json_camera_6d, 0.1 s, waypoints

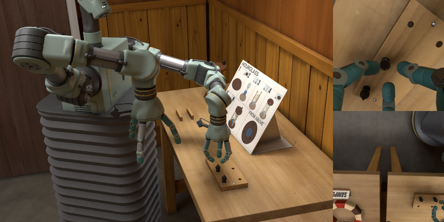R -47 95 1219, 6 91 42, 29 -42 86, 142, tips 0 -82 147, 71 41 147, -71 41 147. L 194 175 1595, 5 90 43, 29 -42 86, 27, tips 0 21 146, 19 -11 146, -18 -10 146. Base. Camera 1710, -6 -91 -42
{"right": {"position": [-0.047, 0.095, 1.219], "rotation": [-0.955, -0.072, 0.288, 0.291, -0.418, 0.861], "gripper": 0.142, "thumb": [0.000, -0.082, 0.147], "index": [0.071, 0.041, 0.147], "middle": [-0.071, 0.041, 0.147]}, "left": {"position": [0.194, 0.175, 1.595], "rotation": [-0.957, -0.078, 0.280, 0.286, -0.421, 0.861], "gripper": 0.027, "thumb": [0.000, 0.021, 0.146], "index": [0.019, -0.011, 0.146], "middle": [-0.018, -0.010, 0.146]}, "base": [0.000, 0.000, 0.000]}

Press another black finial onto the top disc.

{"right": {"position": [-0.047, 0.095, 1.219], "rotation": [-0.955, -0.071, 0.289, 0.291, -0.417, 0.861], "gripper": 0.142, "thumb": [0.000, -0.082, 0.147], "index": [0.071, 0.041, 0.147], "middle": [-0.071, 0.041, 0.147]}, "left": {"position": [0.192, 0.184, 1.588], "rotation": [-0.957, -0.075, 0.281, 0.286, -0.417, 0.863], "gripper": 0.027, "thumb": [0.000, 0.022, 0.146], "index": [0.018, -0.010, 0.146], "middle": [-0.018, -0.010, 0.146]}, "base": [0.000, -0.001, 0.000]}
